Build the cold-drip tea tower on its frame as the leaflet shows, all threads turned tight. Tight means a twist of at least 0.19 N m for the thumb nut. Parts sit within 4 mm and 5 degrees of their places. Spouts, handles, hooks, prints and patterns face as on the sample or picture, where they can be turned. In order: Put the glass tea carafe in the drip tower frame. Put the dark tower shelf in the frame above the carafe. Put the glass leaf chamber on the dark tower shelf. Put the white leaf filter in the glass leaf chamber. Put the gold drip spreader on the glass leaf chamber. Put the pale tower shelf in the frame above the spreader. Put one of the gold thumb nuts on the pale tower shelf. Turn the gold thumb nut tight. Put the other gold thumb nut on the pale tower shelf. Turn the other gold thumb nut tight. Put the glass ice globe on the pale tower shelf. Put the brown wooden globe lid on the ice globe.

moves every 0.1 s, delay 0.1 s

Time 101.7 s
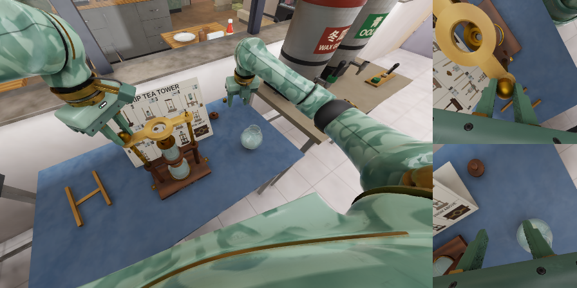C555 R522606369497598518598500519055e579571317 L441578305501600499450500413025e383529261

L497500500501556501500
L497500500501556501500
L497501500501556502500e503522504
L497501500501556502500
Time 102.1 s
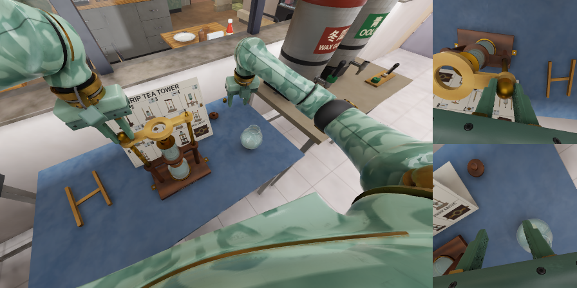C555 R522606369497598518598500519055e578571317 L441578305501600499403501477025e384537262

L497501500501556501500
L497501500500556501500
L497501500500556501500e503511502
L497501501501556502500e501505501
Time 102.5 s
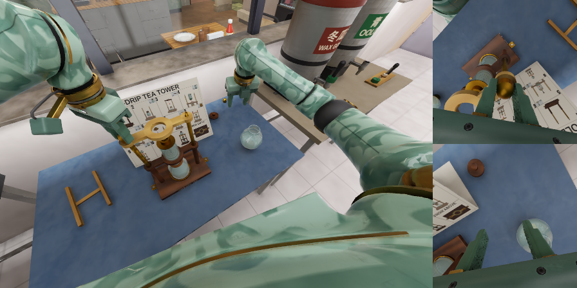C555 R522607369497598518598500519055e578571317 L441578305500600500412500547025e384543263

L497501501501556502500e500502500
L497501501501555502500
L497501500501549501500
L497501501501540501500
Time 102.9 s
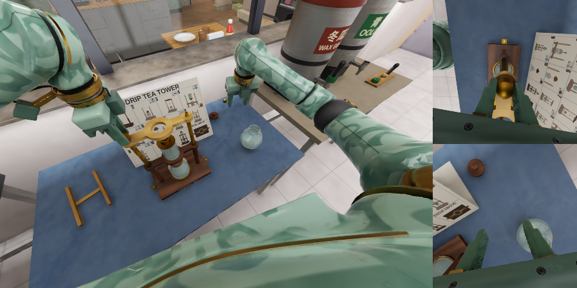C555 R522606369497598518598500519055e578571317 L441578305500600500474500596025e385546263

L497501501501524501500
hold
hold
L497501500501500501500
